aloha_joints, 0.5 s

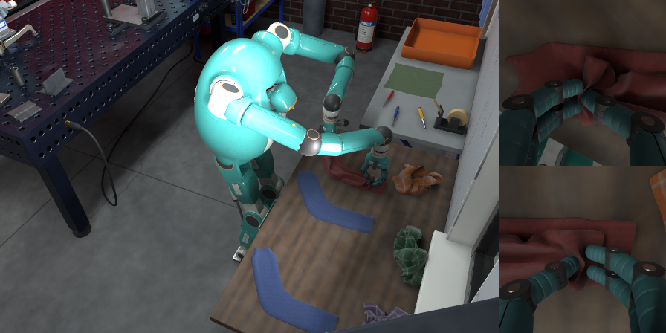R joints 79 18 -71 51 75 -80 49, 550 -34 804, 0 0 -100, 100 -2 0, 6, tips 0 -12 145, 12 11 147, -12 12 147. L joints 64 44 -75 119 -115 86 30, 321 98 802, 0 1 -100, 53 -85 -1, 0, tips 0 7 143, 12 -8 145, -12 -8 145. Torso joints 486. Base. Camera 650 -1306 2078, -33 64 -70, 91 42 -4
[1.114, 0.765, -1.310, 2.078, -2.015, 1.502, 0.521, 0.00, 0.000, 0.007, 0.143, 0.012, -0.008, 0.145, -0.012, -0.008, 0.145, 1.372, 0.313, -1.233, 0.893, 1.312, -1.393, 0.860, 0.05, 0.000, -0.012, 0.145, 0.012, 0.011, 0.147, -0.012, 0.012, 0.147, 0.486, 0.000, 0.000, 0.000]

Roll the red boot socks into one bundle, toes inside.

[1.108, 0.781, -1.310, 2.096, -2.018, 1.502, 0.524, 0.22, 0.000, 0.027, 0.146, 0.012, -0.020, 0.146, -0.012, -0.020, 0.146, 1.378, 0.295, -1.229, 0.848, 1.315, -1.388, 0.833, 0.18, 0.000, -0.021, 0.146, 0.012, 0.020, 0.147, -0.012, 0.020, 0.147, 0.486, 0.000, 0.000, 0.000]
